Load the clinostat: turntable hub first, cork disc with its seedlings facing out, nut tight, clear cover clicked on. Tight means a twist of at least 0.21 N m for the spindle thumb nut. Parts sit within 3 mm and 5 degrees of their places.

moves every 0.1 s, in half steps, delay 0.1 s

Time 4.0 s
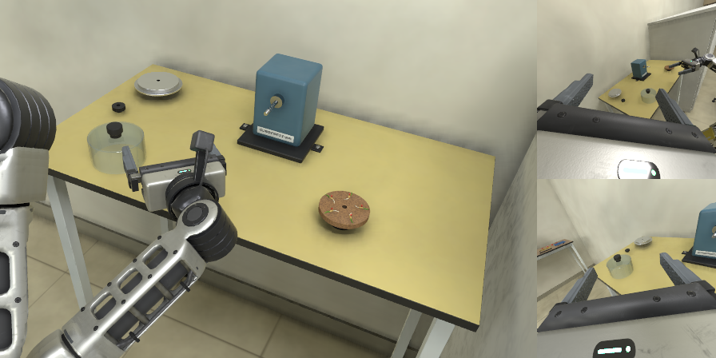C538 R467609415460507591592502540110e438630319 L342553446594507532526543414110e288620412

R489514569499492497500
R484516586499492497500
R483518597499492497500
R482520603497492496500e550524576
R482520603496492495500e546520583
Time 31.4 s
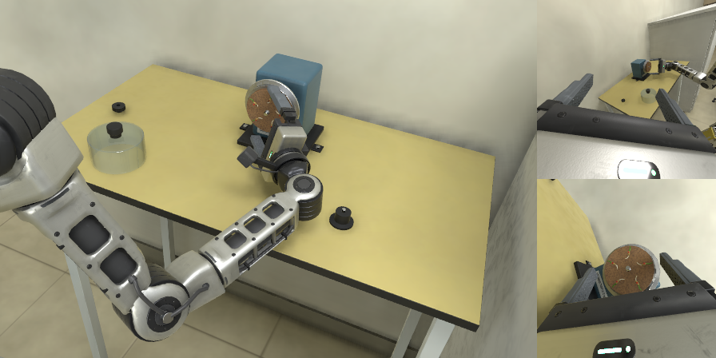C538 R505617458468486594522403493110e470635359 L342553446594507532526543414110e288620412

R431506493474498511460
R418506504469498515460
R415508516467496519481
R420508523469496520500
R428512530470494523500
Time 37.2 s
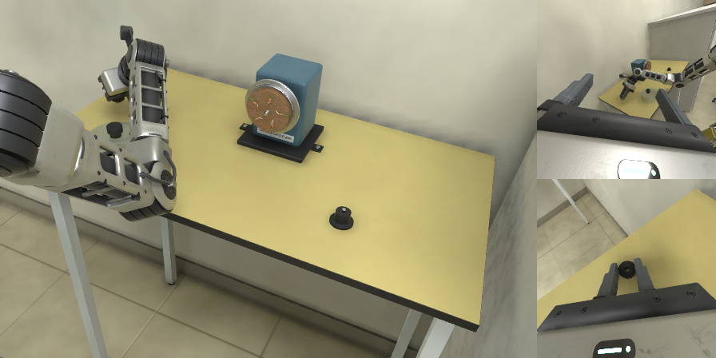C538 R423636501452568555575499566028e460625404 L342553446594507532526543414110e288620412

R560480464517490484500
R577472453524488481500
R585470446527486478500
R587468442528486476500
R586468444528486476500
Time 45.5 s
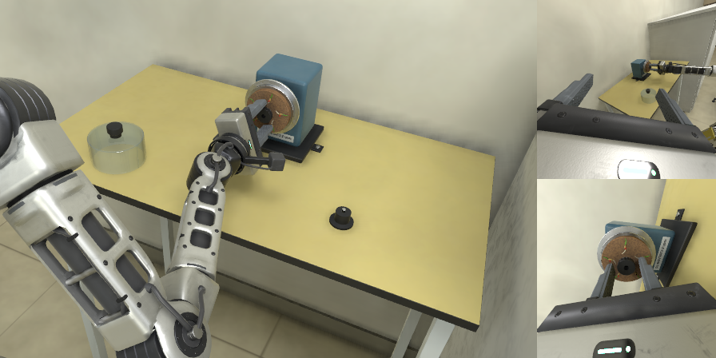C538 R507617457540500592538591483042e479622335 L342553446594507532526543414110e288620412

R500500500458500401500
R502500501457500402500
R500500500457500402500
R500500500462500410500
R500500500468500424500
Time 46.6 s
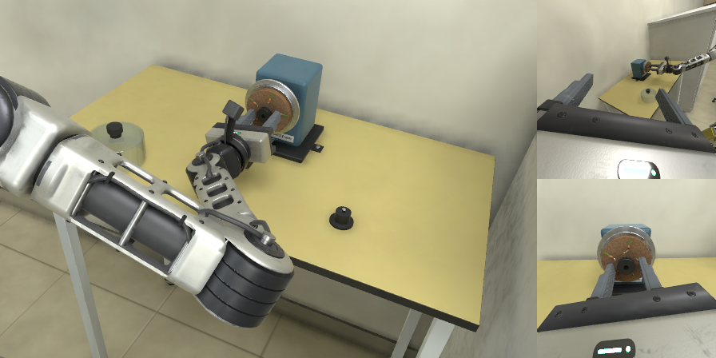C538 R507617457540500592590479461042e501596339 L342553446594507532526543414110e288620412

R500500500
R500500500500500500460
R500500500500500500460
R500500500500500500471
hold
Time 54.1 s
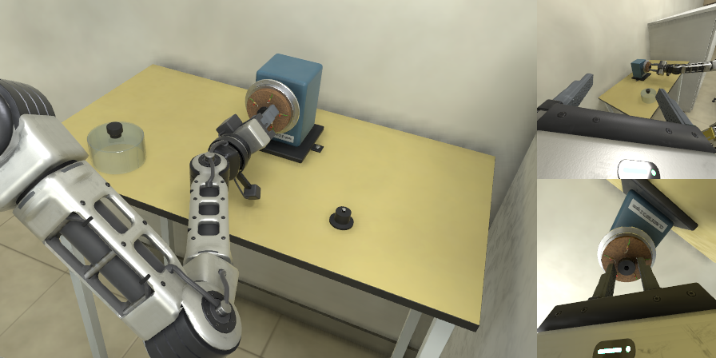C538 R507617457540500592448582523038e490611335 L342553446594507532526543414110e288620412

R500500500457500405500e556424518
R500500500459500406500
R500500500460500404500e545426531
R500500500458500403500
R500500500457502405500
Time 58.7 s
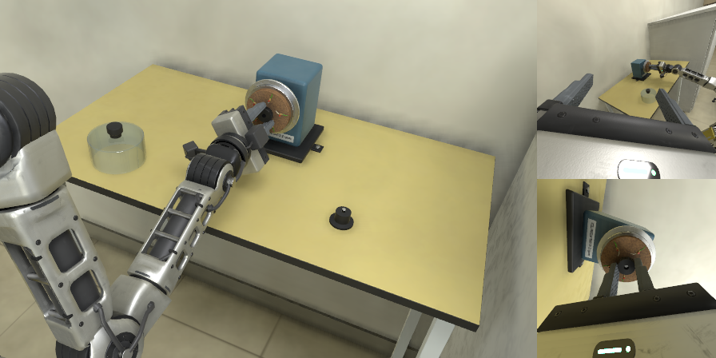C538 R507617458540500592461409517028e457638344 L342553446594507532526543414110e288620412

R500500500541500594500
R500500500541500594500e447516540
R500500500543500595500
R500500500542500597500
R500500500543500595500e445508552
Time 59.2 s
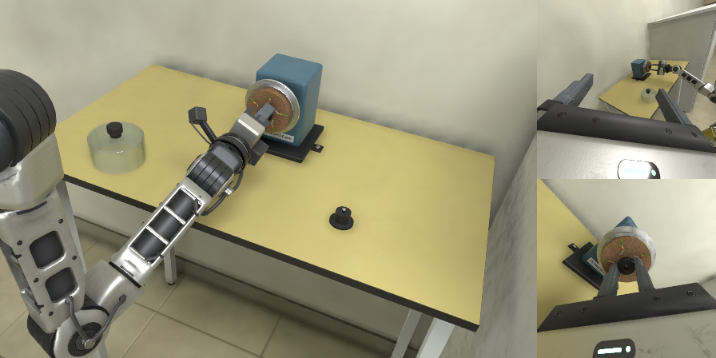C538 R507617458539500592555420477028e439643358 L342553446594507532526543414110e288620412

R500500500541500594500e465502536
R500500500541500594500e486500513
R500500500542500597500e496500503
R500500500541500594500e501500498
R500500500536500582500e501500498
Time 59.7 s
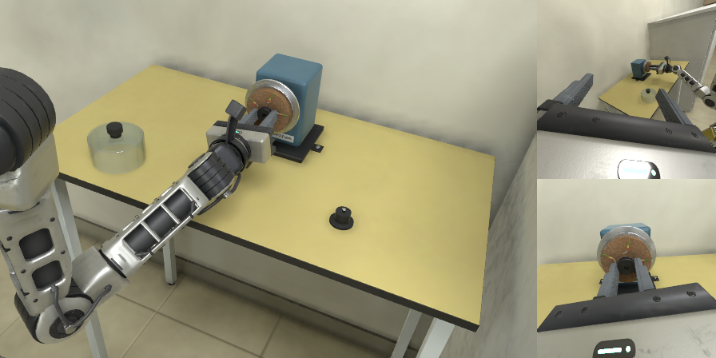C538 R507617458539500592592494461028e435643362 L342553446594507532526543414110e288620412

R500500500529500565500e499500502
R500500500516500538500
R500500500506500514500
Re502500496
hold
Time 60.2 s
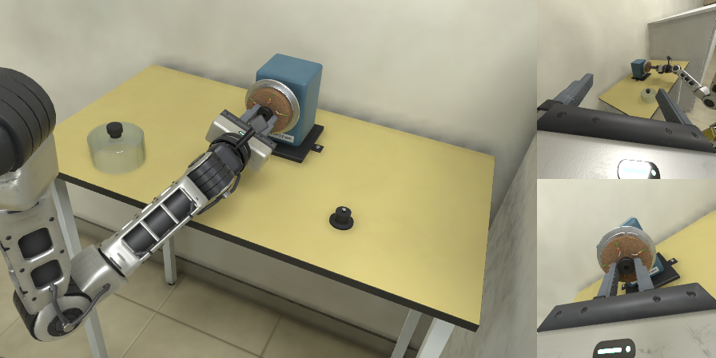C538 R507617458540500592586537463028e434643363 L342553446594507532526543414110e288620412

hold
R500500500500500500514
R500500500500500500510
hold
hold
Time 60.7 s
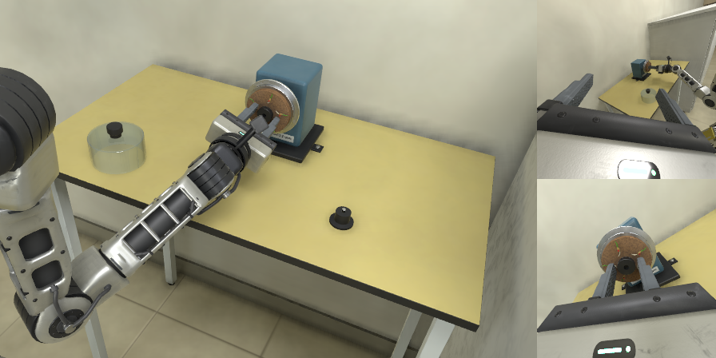C538 R507617458540500592586537463038e435643363 L342553446594507532526543414110e288620412

R500500500498500495500
R500500500488500471500e503500495
R501500498476500447500
R501500498466500423500
R500500500459500406500
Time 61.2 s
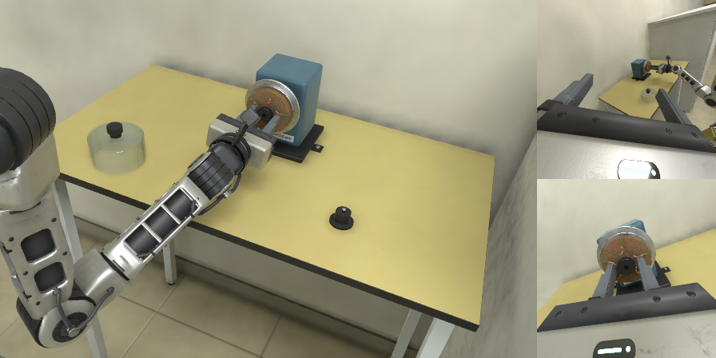C538 R507617458540500592592508461038e436643361 L342553446594507532526543414110e288620412

R500500500458500401500
R500500500458500401500
R500500500458500401500
R500500500456500400500
R498500499456500400500
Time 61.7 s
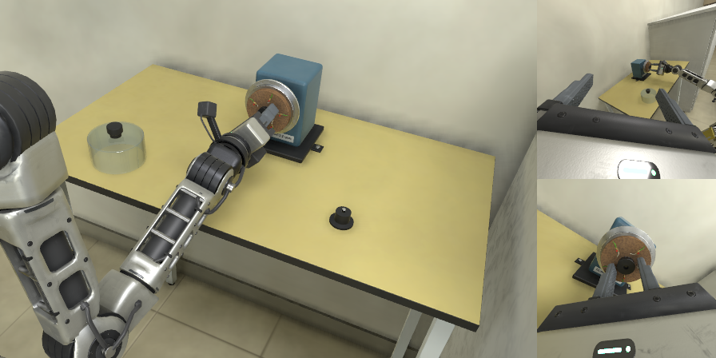C538 R507617458540500592554420476038e451640348 L342553446594507532526543414110e288620412

R498500499458500401500e548478469
R500500500457500402500
R500500500457500402500
R500500500458500401500
R500500500456500400500
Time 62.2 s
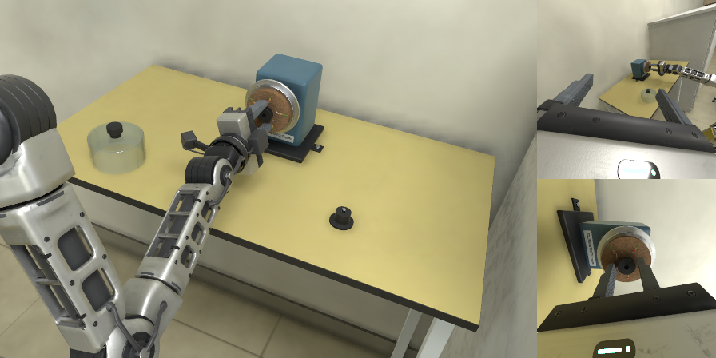C538 R507617457540500592466407515038e463635341 L342553446594507532526543414110e288620412

R500500500455500401500e545472483
R500500500457500402500
R500500500458500401500
R500500500458500401500e545462488
R500500500458500401500
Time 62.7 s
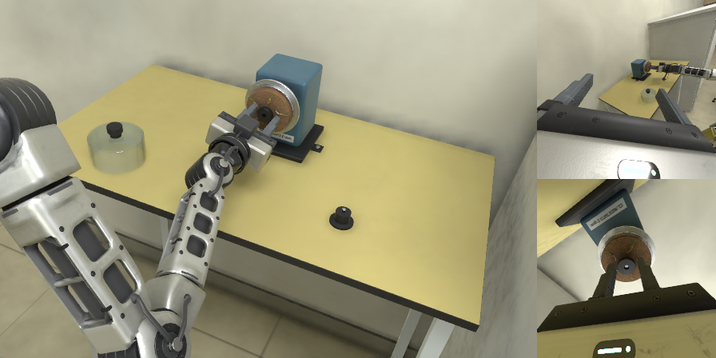C538 R507617457540500592408493539038e476625336 L342553446594507532526543414110e288620412

R503500499458500401500
R500500500455500401500
R500500500455502401500e561438500
R500500500458500401500
R500500500458500401500e557430512
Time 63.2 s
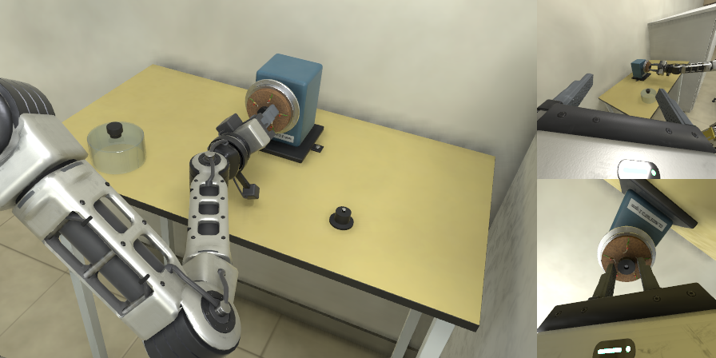C538 R507617457540500592439575526038e488614335 L342553446594507532526543414110e288620412

R500500500458500401500
R500500500458500401500e554422526
R500500500457500402500
R500500500458502401500
R500500500456502400500e535426541
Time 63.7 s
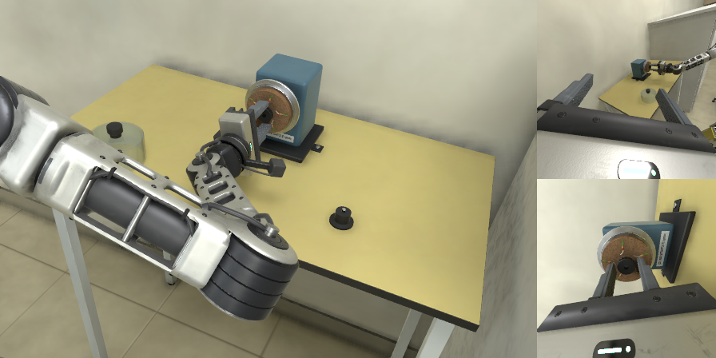C538 R507617457540499592535592485038e503591342 L342553446594507532526543414110e288620412

R500500500456500400500
R499500502456500400500e513466523
R502500501458502403500e503496504
R502498501463500415500e499504497
R500500500470500432500e499502497
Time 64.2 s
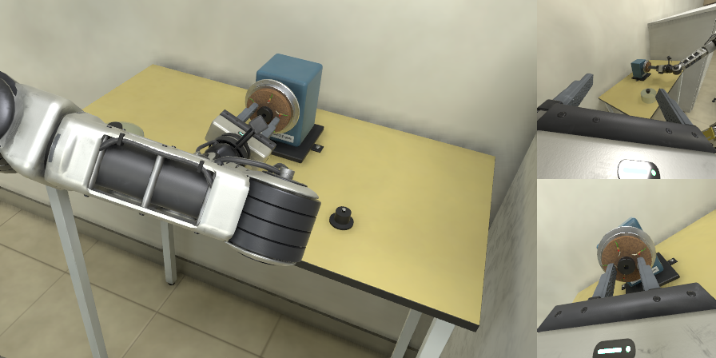C538 R507617457540500592590521461038e507583347 L342553446594507532526543414110e288620412

R498500499482500461500
R500500500494500486500
hold
hold
R500500500500500500462
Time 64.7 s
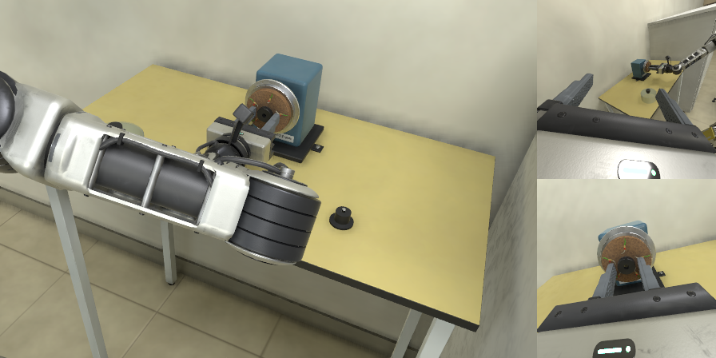C538 R507617457540500592592501460038e507583347 L342553446594507532526543414110e288620411

hold
hold
hold
R500500500502500505500
R500500500511500526500
R500500500522500552500
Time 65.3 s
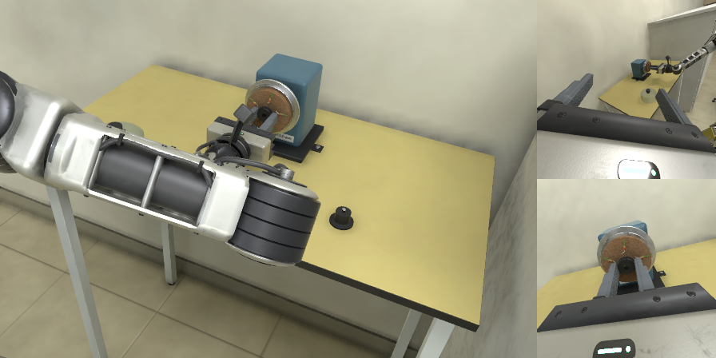C538 R507617457540500592592505460028e507583347 L342553446594507532526543414110e288620412

R501500498532500576500
R501500498539500589500e470564464
R501500498543500595500
R501500498542500597500
R501500498543500598500
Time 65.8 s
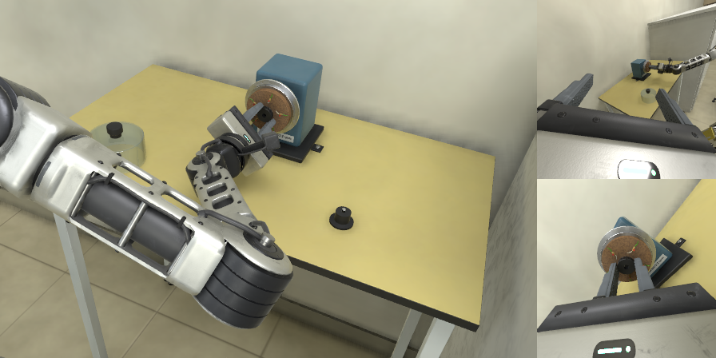C538 R507617457540500592559576474028e500597339 L342553446594507532526543414110e288620412

R501500498543500598500e447572481
R501500498542500597500
R501500498542502597500
R501500498543502598500
R501500498542500597500
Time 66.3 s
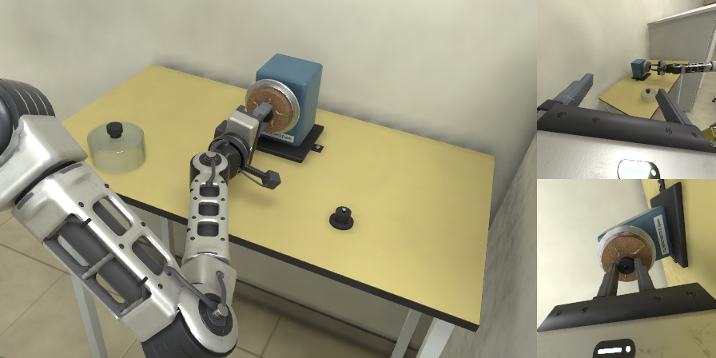C538 R507617458540500592475596511028e487615335 L342553446594507532526543414110e288620412

R501502498543500595500
R501502498542502597500
R501502498542502597500
R501502498542502597500e460530511
R501502498543500595500
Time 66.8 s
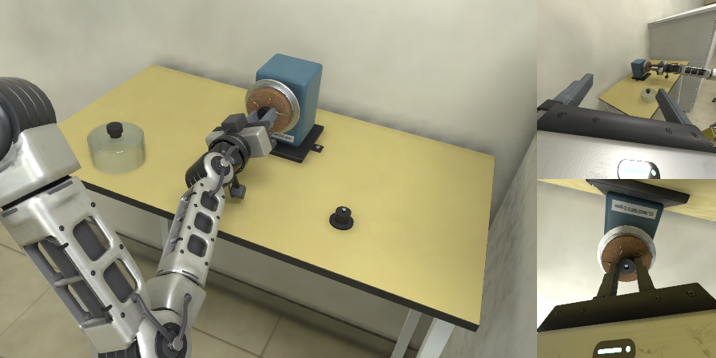C538 R507617458539500592410522538028e472629337 L342553446594507532526543414110e288620412

R500502500543502595500
R500502500542502597500
R500502500542500597500
R500502500540500596500
R500502500540500596500
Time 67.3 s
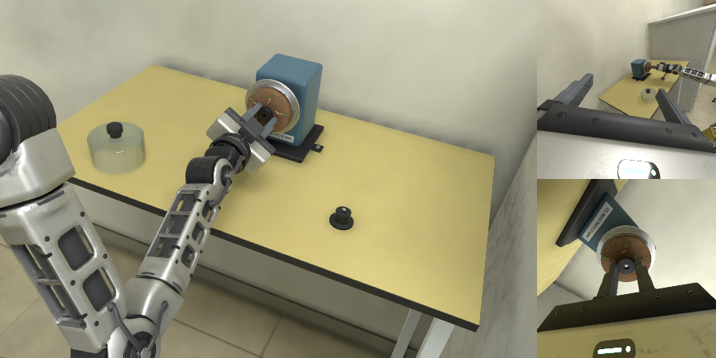C538 R507617458540500592428438531028e463634340 L342553446594507532526543414110e288620412

R500502500540500596500
R500502500542500597500
R500502500542500597500e456518529
R500500500541500594500
R500500500541500594500
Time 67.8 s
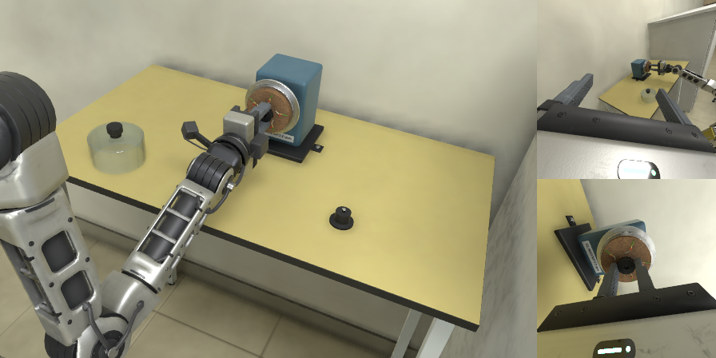C538 R507617458540500592507400497028e452640347 L342553446594507532526543414110e288620412

R500500500541500594500
R500500500542500597500
R500500500542500597500e445506552
R500500500541500594500e465502536
R500500500541500594500e489502512
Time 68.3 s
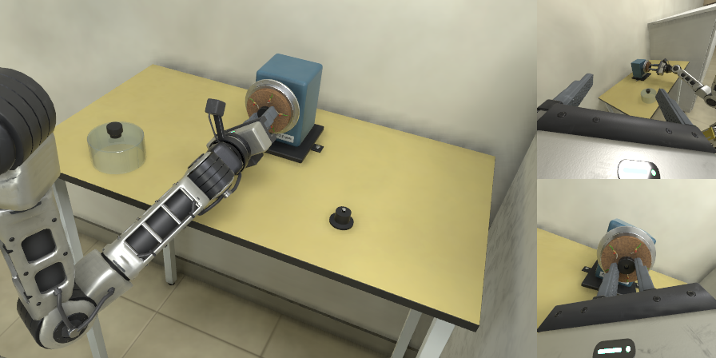C538 R507617458540500592579450466028e437643360 L342553446594507532526543414110e288620412

R500500500542500597500e496500503
R500500500541500594500e501500498
R500500500536500582500e501500498
R500500500529500565500e497500501
R500500500516500538500
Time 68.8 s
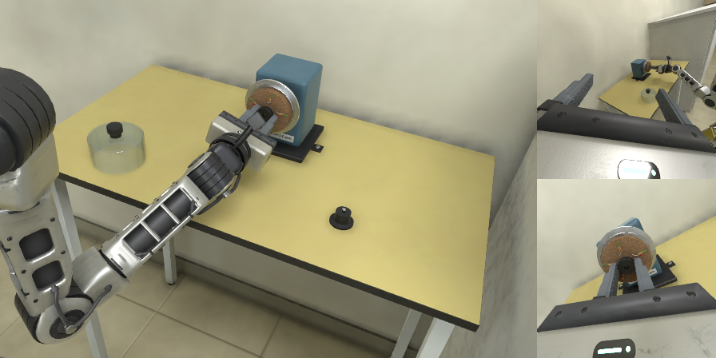C538 R507617458540500592586536463028e435643362 L342553446594507532526543414110e288620412

R500500500506500514500
hold
hold
R501500498500500500514
R501500498500500500509
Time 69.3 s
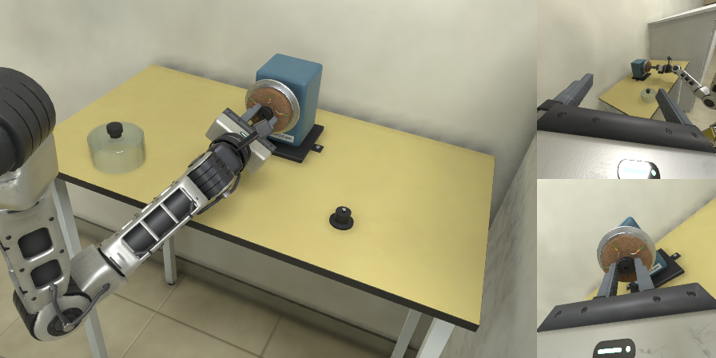C538 R507617458540500592581547465028e434643363 L342553446594507532526543414110e288620412

hold
hold
R500500500494500486500
R500500500483500459500e506502492
R500500500473500436500e506502492
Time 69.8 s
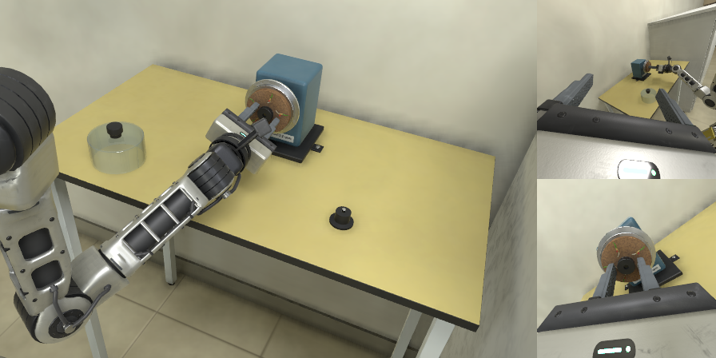C538 R507617457540500592584539464037e435643362 L342553446594507532526543414110e288620412

R500500500464500418500
R500500500459500406500
R500500500458500403500
R500500500457500405500
R500500500457500405500
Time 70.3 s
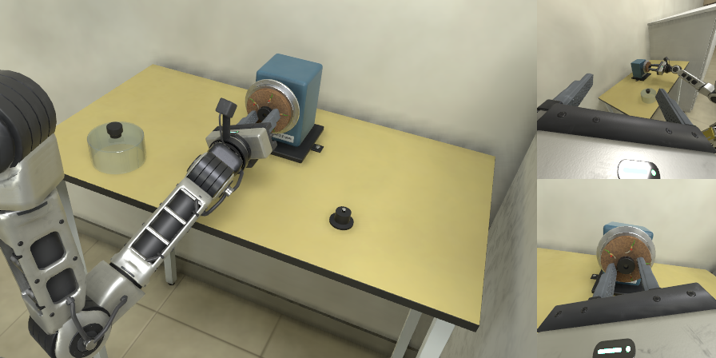C538 R507617458540500592577446467037e446642352 L342553446594507532526543414110e288620412

R500500500460500404500e556480457
R500500500460500404500
R498500499457500405500
R498498499457500405500
R500500500457500405500
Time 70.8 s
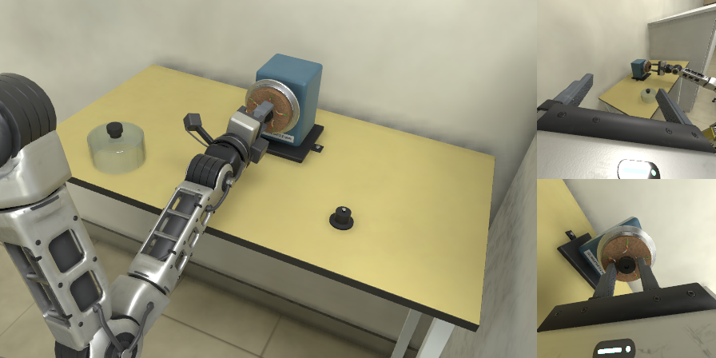C538 R507617457540500592502400499037e459637343 L342553446594507532526543414110e288620412

R502500501459500406500
R500500500459500406500e543474479
R500500500457500405500
R500500500457500405500
R500500500459500406500
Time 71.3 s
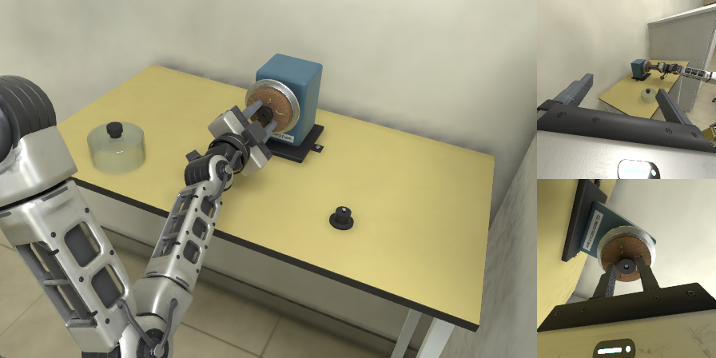C538 R507617458540500592431434530037e467632339 L342553446594507532526543414110e288620412

R500500500459500406500
R501500498457500405500
R500500500457500405500e549460488
R500500500459500406500
R500500500459500406500e553450494
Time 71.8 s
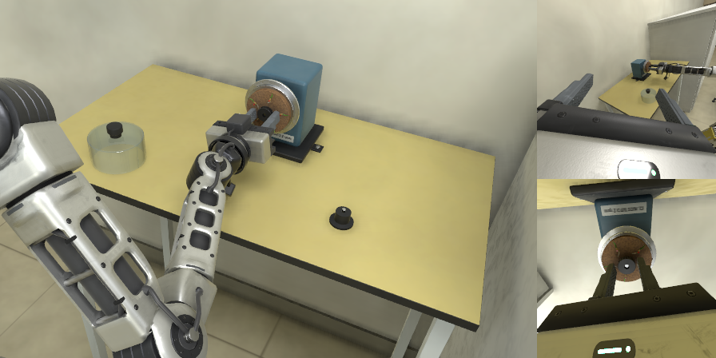C538 R507617457540500592411525538037e478623335 L342553446594507532526543414110e288620412

R500500500458500403500
R500500500458500403500
R500500500459500406500e558432510
R500500500459500406500
R500500500457500405500
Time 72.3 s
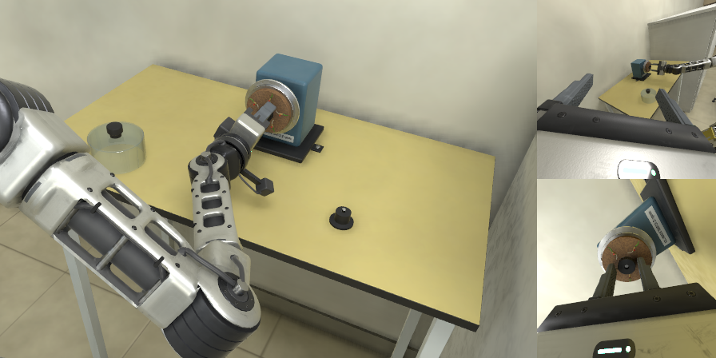C538 R507617457539500592470594514037e493608336 L342553446594507532526543414110e288620412

R500500500457502405500e548424530
R500500500457502405500
R500500500460500404500e535430537
R500500500457500405500
R500500500461500411500e516458529
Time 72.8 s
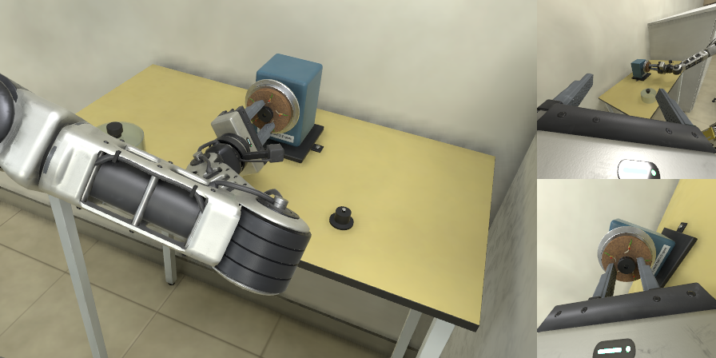C538 R507617457539500592555581477037e505589343 L342553446594507532526543414110e288620412

R500500500467500426500e506484510
R502500501478500448500e501498503
hold
R500500500498500495500
hold
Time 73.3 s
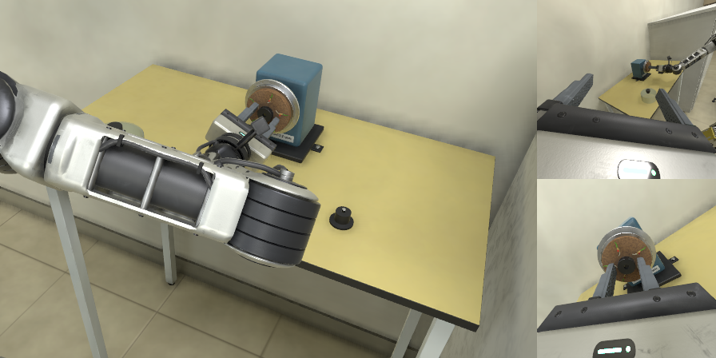C538 R507617457540500592584540464037e507583347 L342553446594507532526543414110e288620412

hold
R500500500500500500462
hold
hold
hold
R500500500506500514500
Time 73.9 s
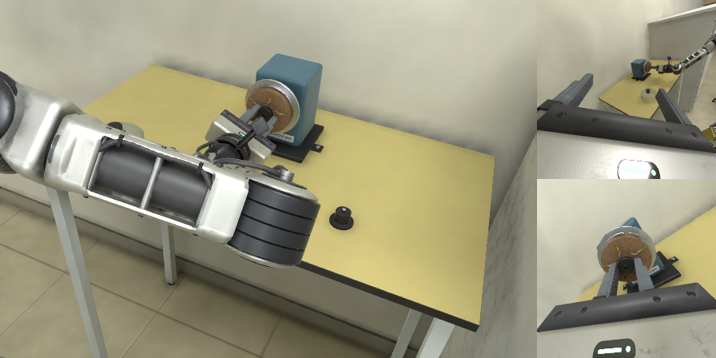C538 R507617457539500592584540464028e507583347 L342553446594507532526543414110e288620412

R500500500517500541500
R500500500529500565500
R500500500536500582500e474556468
R500500500539500593500
R500500500542500597500e460570468
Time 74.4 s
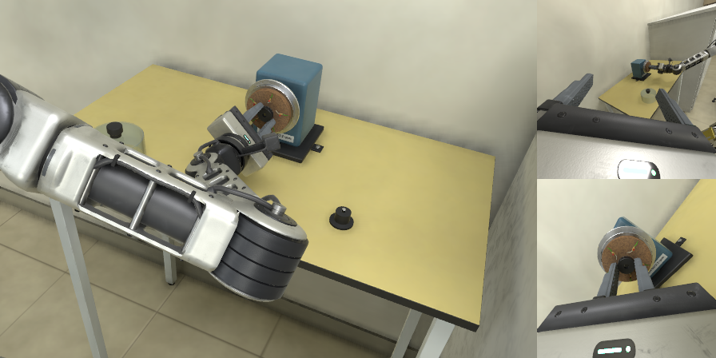C538 R507617457540500592559577475028e503592342 L342553446594507532526543414110e288620412

R502500501542500597500
R502500501542500597500
R502500501542500597500e447570485
R502500501542502597500
R500500500542502597500
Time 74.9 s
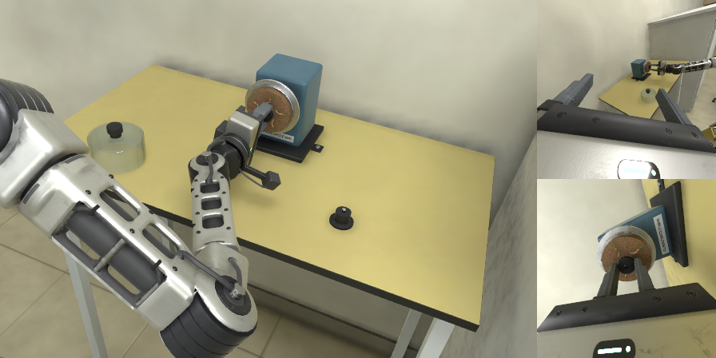C538 R507617457539500592466593515028e488614335 L342553446594507532526543414110e288620412

R500502500542500597500e447552501
R500502500543500595500
R500502500543500595500
R500502500542500597500
R500502500542500597500
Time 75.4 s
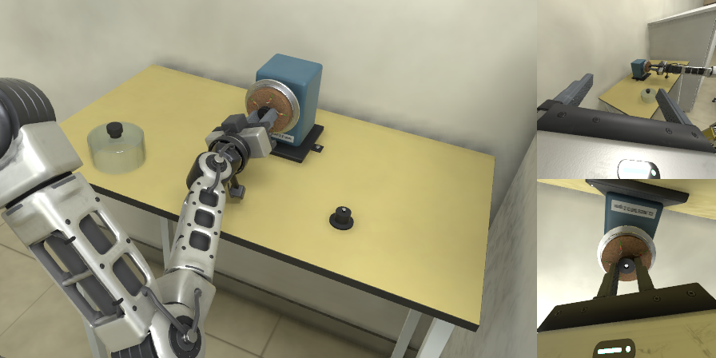C538 R507617457540500592412530538028e476625336 L342553446594507532526543414110e288620412

R500502500542500597500
R500502500541500594500e466524514
R500502500541500594500
R500502500542500597500
R500502500542500597500
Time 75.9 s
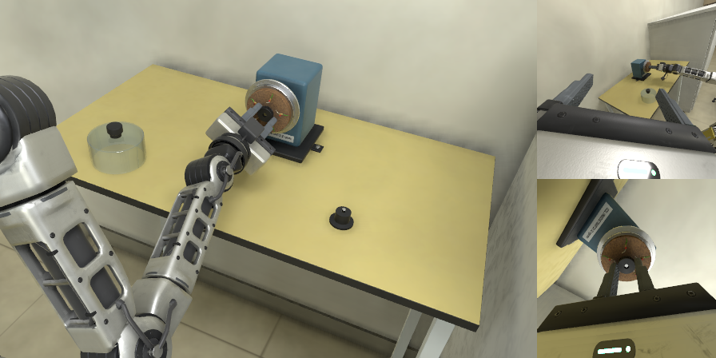C538 R507617457540500592428438531028e466633339 L342553446594507532526543414110e288620412

R500500500543500595500
R500500500543500595500
R500500500543500595500e460520524
R500500500543500595500
R500500500543500595500
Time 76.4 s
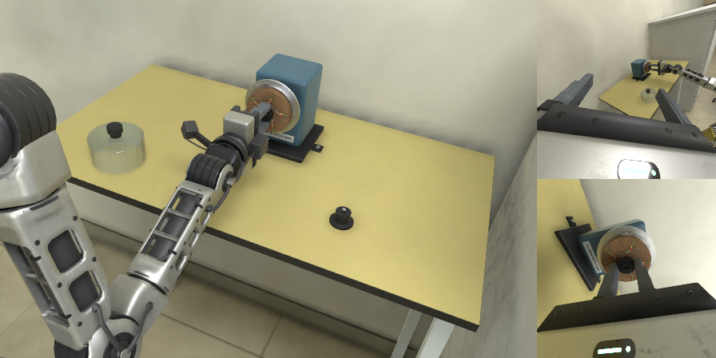C538 R507617457540500592508400497028e455639345 L342553446594507532526543414110e288620412

R500500500543500595500
R500500500542502597500e442514546
R500500500542502597500
R500500500543500598500
R500500500542500592500e451506551
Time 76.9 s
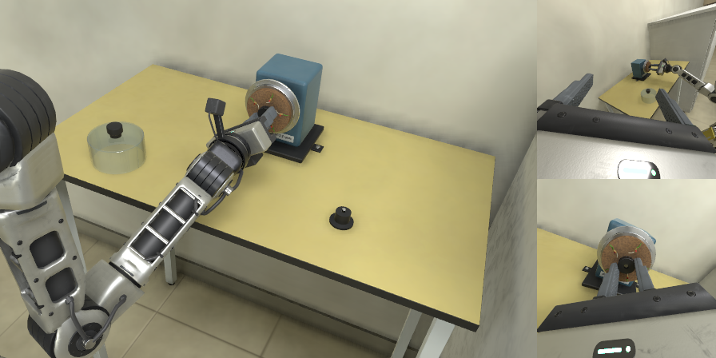C538 R507617457540500592580450466028e442643356 L342553446594507532526543414110e288620412

R500500500535502580500e473502529
R502500501523502555500
R500500500511500526500
hold
hold
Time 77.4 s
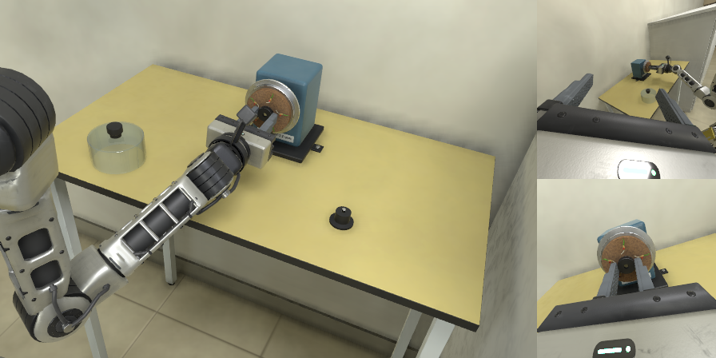C538 R507617457540500592591510460028e434643363 L342553446594507532526543414110e288620412

R500500500503500504515
R500500500503500504510
hold
hold
hold
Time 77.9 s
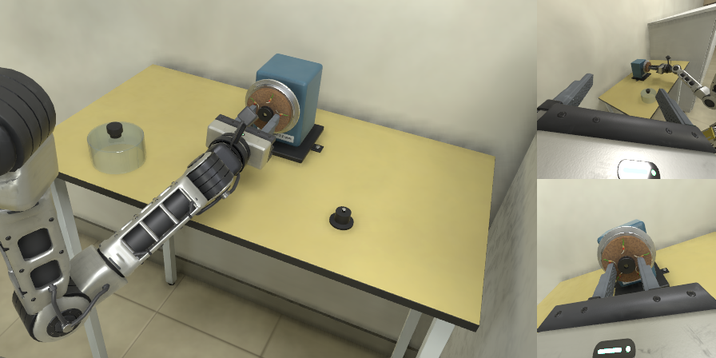C538 R507617457540500592591512461038e434643363 L342553446594507532526543414110e288620412

hold
R498500495e507500488
R495500488e508500477
R488500480498498499500e502498471
R480500478496496498500e494498468
R468498483493490496500
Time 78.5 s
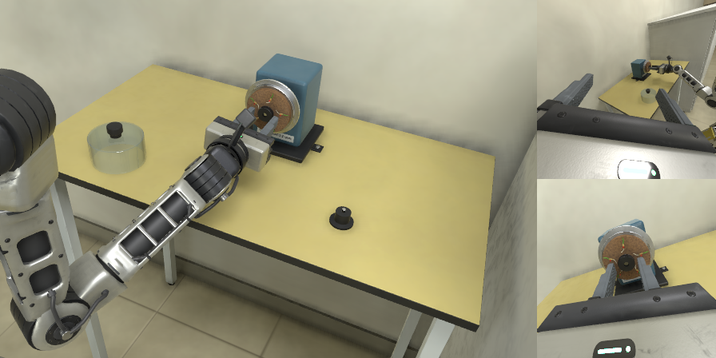C538 R506617455539500592591512461038e434643359 L342553446594507532526543414110e288620412

R457498491488484496522
R447498501483478493500
R440498511480472491500
R437498516478470491500
R437500516477470492500
